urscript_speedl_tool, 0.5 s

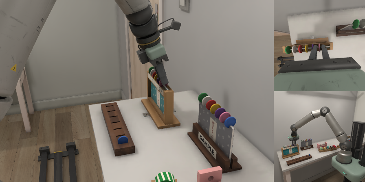R 67 328 810, 30 95 7, 24 0 -97, 16. Base. Camera 473, -2 41 91, 100 4 0

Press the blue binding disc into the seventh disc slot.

speedl(in_tool([-0.073, 0.032, -0.066, 0.01, 0.02, 0.00]), a=5)
rq_move(218)
set_base([0.000, 0.000, 0.000])
